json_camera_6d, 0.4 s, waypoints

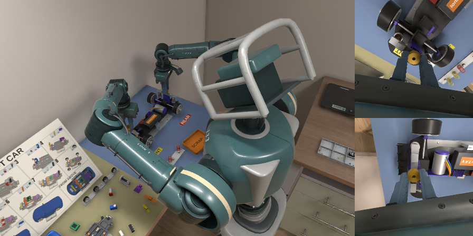R -57 -141 1290, 5 71 70, -29 68 -67, 22. L -213 33 1123, 4 71 70, 98 9 -15, 22. Base. Camera 938, -4 -71 -70
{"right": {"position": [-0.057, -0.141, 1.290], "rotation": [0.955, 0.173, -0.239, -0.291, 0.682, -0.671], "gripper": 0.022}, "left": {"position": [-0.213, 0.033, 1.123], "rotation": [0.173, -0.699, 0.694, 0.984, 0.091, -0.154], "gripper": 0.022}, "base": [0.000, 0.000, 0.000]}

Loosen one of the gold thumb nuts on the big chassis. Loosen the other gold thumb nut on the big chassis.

{"right": {"position": [-0.057, -0.143, 1.288], "rotation": [0.744, 0.442, -0.502, -0.667, 0.546, -0.508], "gripper": 0.037}, "left": {"position": [-0.213, 0.031, 1.120], "rotation": [0.570, -0.598, 0.563, 0.821, 0.380, -0.427], "gripper": 0.037}, "base": [0.000, 0.000, 0.000]}
